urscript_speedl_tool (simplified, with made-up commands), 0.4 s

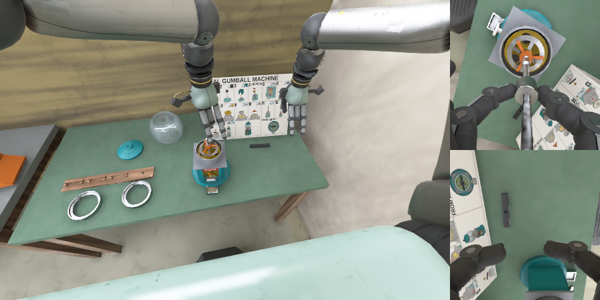R 250 462 518, 0 100 1, 15 1 -99, 35, tips 0 -28 129, 23 99 132, 0 26 131, -23 103 129. L -65 401 421, -1 100 -1, -50 0 87, 19, tips 0 21 144, 23 -78 145, 0 -16 146, -23 -86 142. Base. Camera 727, 0 80 60, 100 0 0

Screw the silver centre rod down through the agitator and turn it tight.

right: speedl(in_tool([0.000, 0.000, 0.000, 0.00, 0.00, 0.00]), a=5)
right: rq_move(183)
right: set_thumb([0.000, 0.000, 0.000])
right: set_index([0.000, 0.000, 0.000])
right: set_middle([0.000, 0.000, 0.000])
right: set_ring([0.000, 0.000, 0.000])
left: speedl(in_tool([0.000, -0.002, 0.017, 0.00, 0.00, 0.00]), a=5)
left: rq_move(246)
left: set_thumb([0.000, 0.000, 0.000])
left: set_index([0.000, 0.000, 0.000])
left: set_middle([0.000, 0.000, 0.000])
left: set_ring([0.000, 0.000, 0.000])
set_base([0.000, 0.000, 0.000])
